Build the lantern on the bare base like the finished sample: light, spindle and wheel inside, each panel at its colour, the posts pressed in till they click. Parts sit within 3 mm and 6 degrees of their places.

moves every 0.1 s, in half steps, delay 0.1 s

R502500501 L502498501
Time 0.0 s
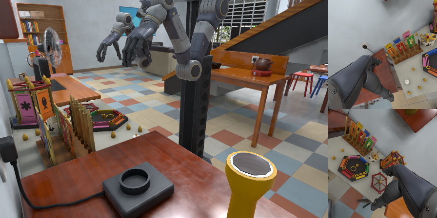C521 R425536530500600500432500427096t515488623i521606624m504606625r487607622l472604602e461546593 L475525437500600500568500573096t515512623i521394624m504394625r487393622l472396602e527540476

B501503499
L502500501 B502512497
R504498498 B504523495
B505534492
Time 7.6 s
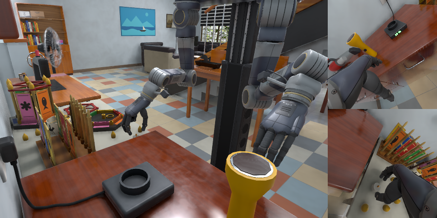C521 R471597436500600500413500450044t515517624i524576625m506576625r490540566l479539560e528559519 L567570359500600500577500564096t515512623i521394624m504394625r487393622l472396602e591559438

R500532503t500505500i500495500m500495500
R500524503t500504500i500495500m500495500
R500514503t500504500i500495500m500495500
R500506503t500504500i500495500m500495500
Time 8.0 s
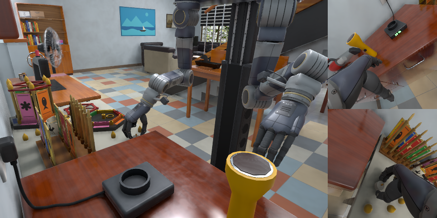C521 R471603436500600500413500450031t515523624i524569625m506569625r490540566l479539560e525559521 L567570359500600500577500564096t515512623i521394624m504394625r487393622l472396602e591559438

Rt500504500i500495500m500495500
Rt500504500i500495500m500495500
Rt500499500i500495500m500499500
Rt500502500i500499500m500499500
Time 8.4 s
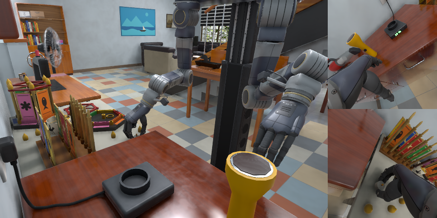C521 R471603436500600500413500450025t515525625i524564626m506565626r490540566l479539560e525559521 L567570359500600500577500564096t515512623i521394624m504394625r487393622l472396602e591559438

Rt500507498i499499499m500497498r500500499l500500499
R500496503t501511498i499498499m500496498r500500497l500500497
R499486504t501509498l501500497
R492476512500496500500i500496499m500495498r500500497
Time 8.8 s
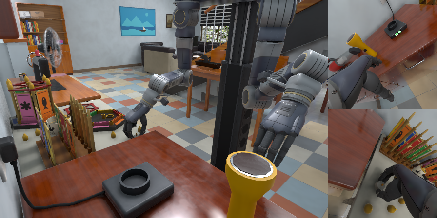C521 R470602436500600500413500450024t515526624i524565625m506565625r490540564l479539557e525559521 L567570359500600500577500564096t515512623i521394624m504394625r487393622l472396602e591559438

R483466523500488500500t500508498r500500497l501501498e476498522
R474460531498480499500r500500497l500500498e467496533
R469460537498474499500t500509498i499496499r500500497l500500498e455490543
R471464538500468500500r500500497l500500498
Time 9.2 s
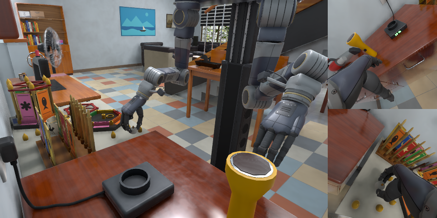C521 R465594442500600500421500439023t515526624i524564625m506565625r490540561l479540555e517558529 L567570359500600500577500564096t515512623i521394624m504394625r487393622l472396602e591559438

R468470541500464500500l500501498
R464476543500464500500i499495499r500501497l500501498
R464480543500464500500t501510498m500494499l500501498
R464484546500464497500
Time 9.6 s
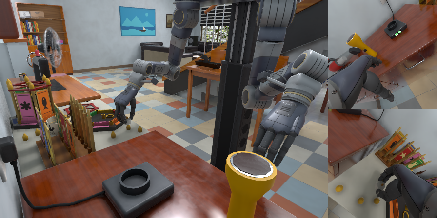C521 R457588451499600500441500419023t515526624i524564625m506565625r490541557l479541552e504551542 L566570359500600500577500564096t515512623i521394624m504394625r487393622l472396602e591559438

R463488547500464497500t501511498r499501499l500501499
R464492546500464500500t501512497m500494497l500501499
R464494546500464500500r499501499
R464498546498464499500r500502499
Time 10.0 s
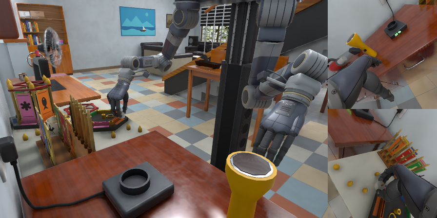C521 R449587461500600501466501406023t515527624i524564625m506565625r490542556l478542551e493541553 L566570359500600500577500564096t515512623i521394624m504394625r487393622l472396602e591559438

R466500547498464499500i499495498m500494498
R466502547500464500500
R466506547500464500500
R467508545500466500500
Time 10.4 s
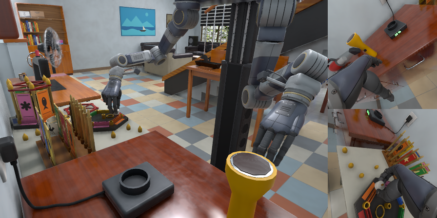C521 R440587472500600500492501400023t515527624i524564625m506565625r490543556l478542551e487533558 L566570359500600500577500564096t515512623i521394624m504394625r487393622l472396602e591559438

R467508543500468500500
R468508541500470500500
R472510539500478500500
R476510535500486500500
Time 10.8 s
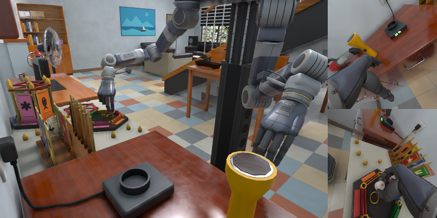C521 R433590481500600500514500401023t515527624i524564625m506565625r490543556l478542551e482530557 L566570359500600500577500564096t515512623i521394624m504394625r487393622l472396602e591559438

R484510525500492500500
R490508515
hold
hold
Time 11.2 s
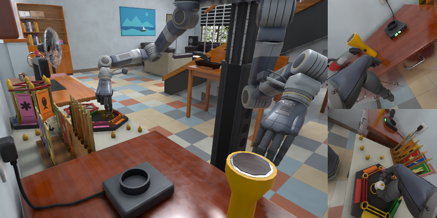C521 R430592485501600500517500402023t515527624i524564625m506565625r490543556l478542551e481530557 L566570359500600500577500564096t515512623i521394624m504394625r487393622l472396602e591559438

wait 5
R503498500
hold
hold
R503510503
R502522504500500503500
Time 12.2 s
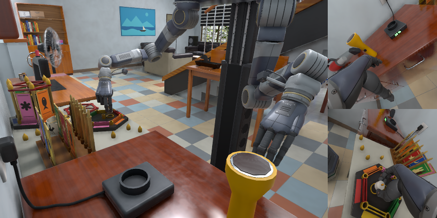C521 R430592485500600500517500401023t515527624i524564625m506565625r490543556l478542551e481530556 L566570359500600500577500564096t515512623i521394624m504394625r487393622l472396602e591559438

R502520504
R502512504
R502508501499500502500
R500508500
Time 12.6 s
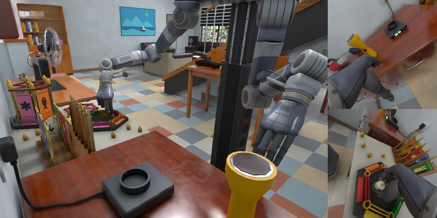C521 R430596485499600500517500401023t515527624i524564625m506565625r490543556l478542551e483532556 L566570359500600500577500564096t515512623i521394624m504394625r487393622l472396602e591559438

R502508501
R503508500
hold
hold
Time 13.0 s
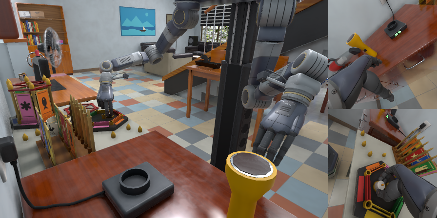C521 R430598485499600500517500401023t515527624i523564625m506565625r490543556l478542551e483533555 L566570359500600500577500564096t515512623i521394624m504394625r487393622l472396602e591559438

hold
hold
hold
R502500501t500506499i500498500m500497499
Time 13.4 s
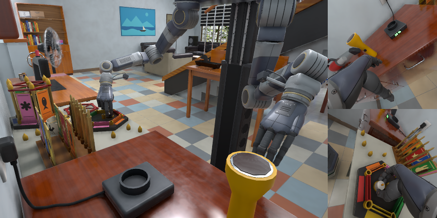C521 R430598485499600500517500401023t515527624i523564625m506565625r490543556l478542551e483533555 L566570359500600500577500564096t515512623i521394624m504394625r487393622l472396602e591559438

R502502501t499500500i500499500m500499500
Rt500498500i500501500m500501500
Rt500497500i500503500m500503500
Rt500497500i500504500m500504500
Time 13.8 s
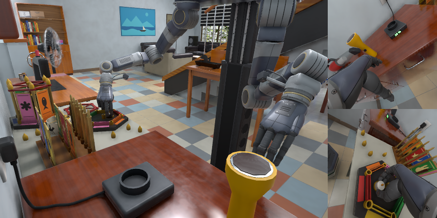C521 R430598485499600500517500401026t515525624i524565625m506566626r490543556l478542551e483533555 L566570359500600500577500564096t515512623i521394624m504394625r487393622l472396602e591559438

Rt500496500i500505500m500507500r500499502l500499501
Rt500498500i500504500m500505500r500497503l501497503
Ri500503500r500499505l500499504
R503490500i500502500r500499503l500499503
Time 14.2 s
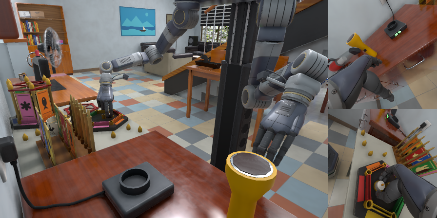C521 R430599485499600500517500401035t515521624i524570625m506572626r490542557l478541552e483533555 L566570359500600500577500564096t515512623i521394624m504394625r487393622l472396602e591559438

R503480500r500501505l501499506e494488508
R500466500r500499505
R498454499t500501500m500499500r500499505
R496448492500506500500t500505500i500496500m500494500
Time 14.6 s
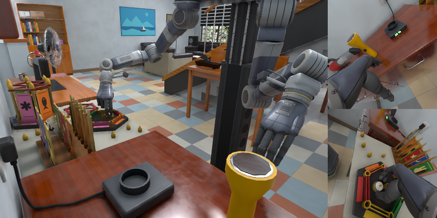C521 R430593485499600500517500402036t515521624i524572625m506573626r490541564l479539559e482530557 L566570359500600500577500564096t515512623i521394624m504394625r487393622l472396602e591559438

R490446487500514500500
R487446481498522499500t500505500i500496500
R483446477498528499500i500499500m500498499e489484507
R479448475497532500500t501506499i500497500m500497499r500500498l500501499e488482505
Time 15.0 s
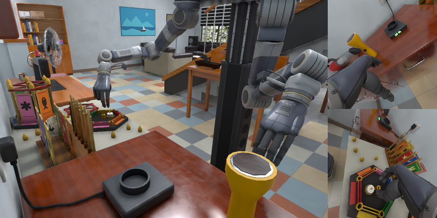C521 R427581482499600500504500400026t515527624i524568625m506567626r490540566l479539559e480527559 L566570359500600500577500564096t515512623i521394624m504394625r487393622l472396602e591559438

R478450471497534500500t500502500i500499500m500499500r500501500l500501500
R476454467497534500500t500499500i500499500m500501500r500500501
R472458465499536502500r500500501l500500501
R471462463499536502500m500501500
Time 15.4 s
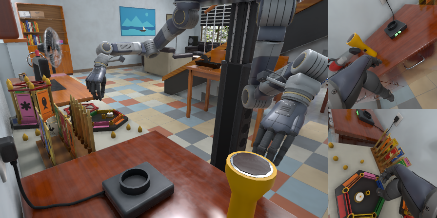C521 R421571475499600498478498402023t515528624i524567625m506566625r490540566l479540559e476524558 L566570359500600500577500564096t515512623i521394624m504394625r487393622l472396602e591559438

R470466461497534500500
R470470459497534500500e468482476
R468474457499534502500e466482472
R468480454499534502500e467486464
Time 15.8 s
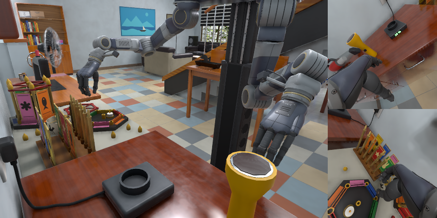C521 R414564466498600498453497412024t515527624i524567625m506567625r490540566l479539560e470520552 L566570359500600500577500564096t515512623i521394624m504394625r487393622l472396602e591559438

R468486452497536500500e468490457
R468490454497534500500
R469496456499530502500
R472504458499526502500
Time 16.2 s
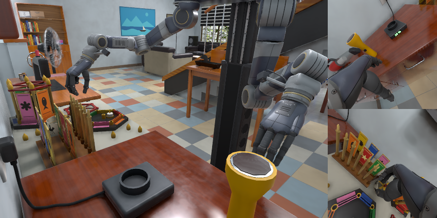C521 R407561457498600497434496425024t515527624i524567625m506567625r490540566l479539560e465519545 L566570359500600500577500564096t515512623i521394624m504394625r487393622l472396602e591559438

R477510462499518502500
R483510470499510502500
R490510481
R495506490500502503500
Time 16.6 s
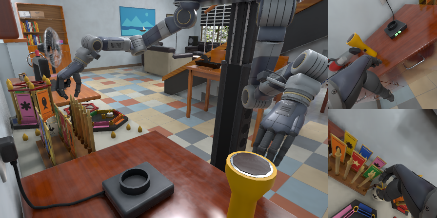C521 R401563448497600497424495435024t515527624i524567625m506567625r490540566l479539560e461519536 L566570359500600500577500564096t515512623i521394624m504394625r487393622l472396602e591559438

hold
R502500501500500500500
hold
hold
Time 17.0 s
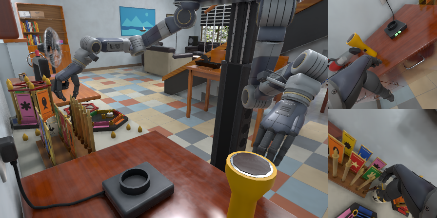C521 R400564447496600497424495435024t515527624i524567625m506567625r490540566l479539560e460519534 L566570359500600500577500564096t515512623i521394624m504394625r487393622l472396602e591559439

R503500503
R503512503
R502528504e503508500
R503544505e507514498
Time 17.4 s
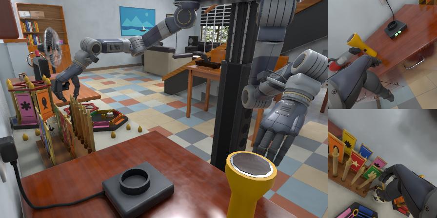C521 R400568447496600497424495435024t515527624i524567625m506567625r490540566l479539560e461520534 L566570359500600500577500564096t515512623i521394624m504394625r487393622l472396602e591559438

R502552504t500504500i500496500m500496500e511520496
R503554503t500505500m500495500e511520493
R503550500i500495500
R502538501t500504500i500495500m500495500
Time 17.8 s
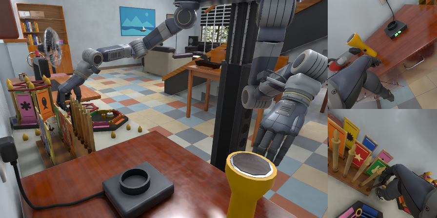C521 R400580448496600497424495435016t515531624i524563625m506562625r490540566l479539560e463524533 L566570359500600500577500564096t515512623i521394624m504394625r487393622l472396602e591559438

R502526501t500504500i500495500m500495500
R503512500t500504500i500495500m500495500
Rt500504500i500495500m500495500
Rt500504500i500495500m500495500
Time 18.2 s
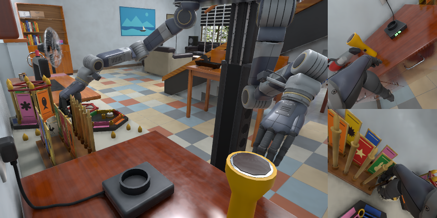C521 R400583448496600497424495435007t515535624i524557626m506557625r490540566l479539560e464526533 L566570359500600500577500564096t515512623i521394624m504394625r487393622l472396602e591559438

Rt500499500i500498500m500497500
Rt500505499i499498499m500499499r500500499l500500499
Rt501509497i499498498m500498498r500500497l500500497
R502496501
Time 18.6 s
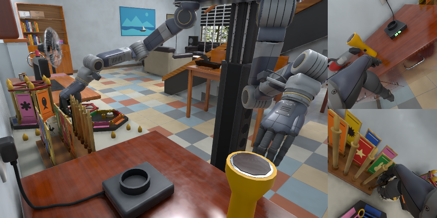C521 R400583448496600497424495435005t515536625i524556625m506556625r490540565l478539559e464526533 L566570359500600500577500564096t515512623i521394624m504394625r487393622l472396602e591559438

R502486501i499496499m500496499r500500497
R502472501i499495499m500495498r500500497l501501498
R503464503i499494499l501501498
R505458510t500507498r500500497l501501498
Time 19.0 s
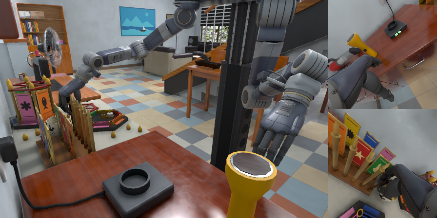C521 R400578448496600497424495435004t515536624i524556626m507555625r490540561l479540556e463524534 L566570359500600500577500564096t515512623i521394624m504394625r487393622l472396602e591559438

R512456529m499496498r500500497l500500498
R523456551e514492551
R537468571i499496499r500501498l500500498e530500570
R550482584e548512577
